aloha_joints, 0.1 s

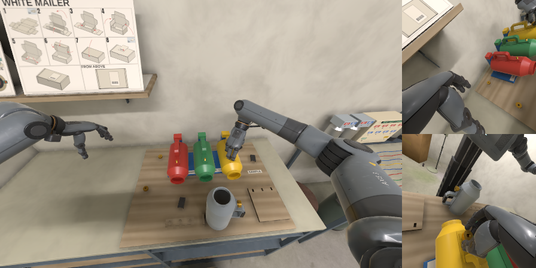R joints 60 50 -57 75 111 -97 -103, 562 -209 199, 2 -1 -100, -74 67 -2, 22, tips 17 32 123, 26 72 125, 6 69 125, -13 40 63. L joints 5 86 1 118 86 -60 5, 539 365 337, 0 1 -100, -91 42 0, 87, tips 17 5 123, 28 -98 125, 6 -99 125, -17 -99 121. Torso joints 781. Base. Head -5 41. Camera 135 -6 724, 75 -6 -66, -9 -100 0
[0.093, 1.504, 0.009, 2.059, 1.496, -1.044, 0.091, 0.91, 0.017, 0.005, 0.123, 0.028, -0.098, 0.125, 0.006, -0.099, 0.125, -0.017, -0.099, 0.121, 1.056, 0.880, -0.993, 1.305, 1.942, -1.689, -1.799, 0.23, 0.017, 0.032, 0.123, 0.026, 0.072, 0.125, 0.006, 0.069, 0.125, -0.013, 0.040, 0.063, 0.781, 0.000, 0.000, 0.000, -0.086, 0.721]

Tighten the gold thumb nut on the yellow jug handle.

[0.091, 1.505, 0.012, 2.064, 1.496, -1.044, 0.094, 0.91, 0.017, 0.006, 0.124, 0.028, -0.099, 0.125, 0.006, -0.098, 0.125, -0.017, -0.099, 0.121, 1.074, 0.856, -1.010, 1.276, 1.934, -1.733, -1.855, 0.01, 0.022, 0.067, 0.105, 0.024, 0.052, 0.118, 0.006, 0.049, 0.116, -0.013, 0.041, 0.063, 0.781, 0.000, 0.000, 0.000, -0.085, 0.721]
